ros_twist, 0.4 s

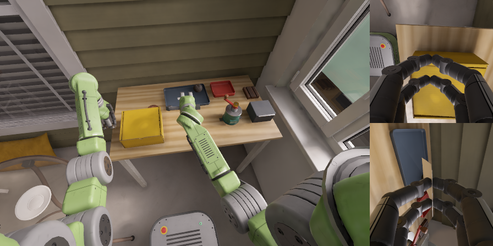R 643 -99 225, 86 -8 -50, 50 -4 87, 0, tips 18 -5 146, 18 7 146, -18 7 147, -18 -5 146. L 590 278 167, 0 0 -100, 100 2 0, 0, tips 18 6 146, 18 -6 146, -18 -8 146, -18 5 146. Base. Camera 105 -10 812, 56 -9 -82, -15 -99 0

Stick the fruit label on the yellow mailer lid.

right_twist: {linear: {x: -0.110, y: 0.209, z: -0.038}, angular: {x: 0.00, y: -0.01, z: 0.06}}
right_gripper: {position: 0.000}
right_thumb: {thumb_x: 0.000, thumb_y: 0.000, thumb_z: 0.000}
right_index: {index_x: 0.000, index_y: 0.000, index_z: 0.000}
right_middle: {middle_x: 0.000, middle_y: 0.000, middle_z: 0.000}
right_ring: {ring_x: 0.000, ring_y: 0.000, ring_z: 0.000}
left_twist: {linear: {x: 0.000, y: 0.000, z: 0.000}, angular: {x: 0.00, y: 0.00, z: 0.00}}
left_gripper: {position: 0.000}
left_thumb: {thumb_x: 0.000, thumb_y: 0.000, thumb_z: 0.000}
left_index: {index_x: 0.000, index_y: 0.000, index_z: 0.000}
left_middle: {middle_x: 0.000, middle_y: 0.000, middle_z: 0.000}
left_ring: {ring_x: 0.000, ring_y: 0.000, ring_z: 0.000}
cmd_vel: {linear: {x: 0.000, y: 0.000}, angular: {z: 0.000}}
